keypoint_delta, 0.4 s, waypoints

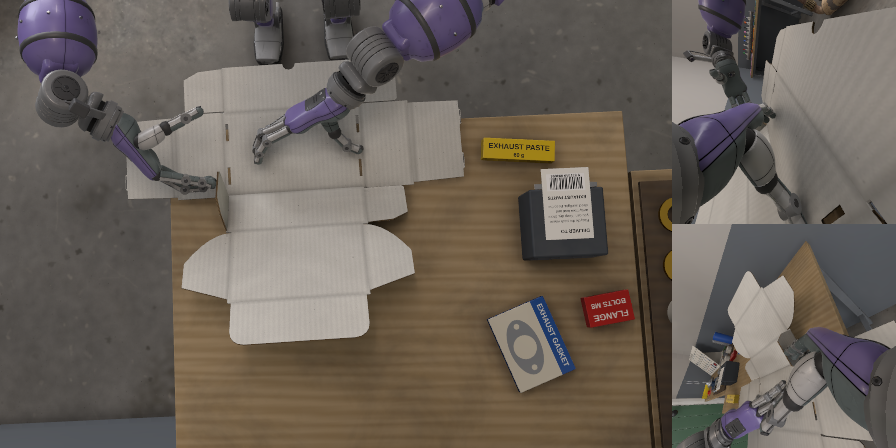R -217 1158 239, 98 12 17, 10 47 -88, 96, tips 15 -12 123, 21 104 125, 5 106 125, -13 107 121. L -53 1256 246, -1 72 -69, 100 4 3, 96, tips 14 37 105, 21 -130 107, 4 -130 108, -13 -131 104. Base. Camera 2057, -1 99 10, 100 1 0

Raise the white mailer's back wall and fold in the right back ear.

R460500567513525481493487464t500500500i500501500m500500500r500500500 L502475473503529544503533539t506499502i505508506m500500500r500500501 B500500500
